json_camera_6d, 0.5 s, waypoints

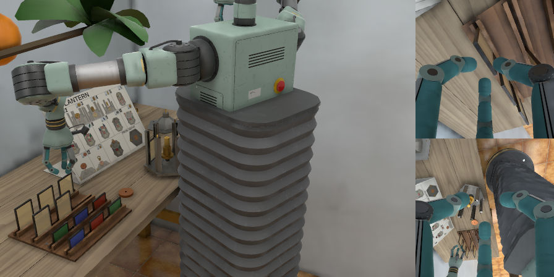R 67 -406 1668, -1 90 43, 40 40 -83, 44, tips 0 -30 147, 26 15 147, -26 15 146. L -475 98 1477, -1 90 43, 90 19 -39, 25, tips 0 21 146, 17 -10 146, -17 -10 147. Base. Camera 854, 1 -90 -43
{"right": {"position": [0.067, -0.406, 1.668], "rotation": [0.917, -0.162, 0.364, 0.398, 0.396, -0.828], "gripper": 0.044, "thumb": [0.000, -0.030, 0.147], "index": [0.026, 0.015, 0.147], "middle": [-0.026, 0.015, 0.146]}, "left": {"position": [-0.475, 0.098, 1.477], "rotation": [0.434, -0.385, 0.815, 0.901, 0.192, -0.389], "gripper": 0.025, "thumb": [0.000, 0.021, 0.146], "index": [0.017, -0.010, 0.146], "middle": [-0.017, -0.010, 0.147]}, "base": [0.000, 0.000, 0.000]}

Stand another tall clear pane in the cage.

{"right": {"position": [0.067, -0.406, 1.668], "rotation": [0.917, -0.161, 0.364, 0.398, 0.396, -0.828], "gripper": 0.044, "thumb": [0.000, -0.030, 0.146], "index": [0.026, 0.015, 0.147], "middle": [-0.026, 0.015, 0.146]}, "left": {"position": [-0.475, 0.128, 1.493], "rotation": [0.434, -0.384, 0.815, 0.901, 0.193, -0.389], "gripper": 0.012, "thumb": [0.000, 0.014, 0.146], "index": [0.012, -0.007, 0.147], "middle": [-0.010, -0.006, 0.147]}, "base": [0.000, 0.000, 0.000]}
